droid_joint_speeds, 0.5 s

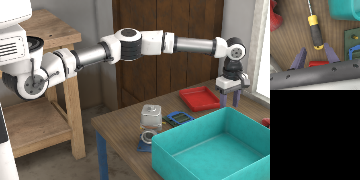R joints -10 94 100 47 80 85 54, 911 -159 63, 1 0 -100, -100 1 -1, 50. Torso joints 615. Base. Camera 25 -997 758, 44 76 -47, 86 -52 -3

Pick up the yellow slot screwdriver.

[0.13, -0.09, 0.01, -0.26, -0.05, 0.11, 0.11, 0.61, 0.000, 0.000, 0.000, 0.000]
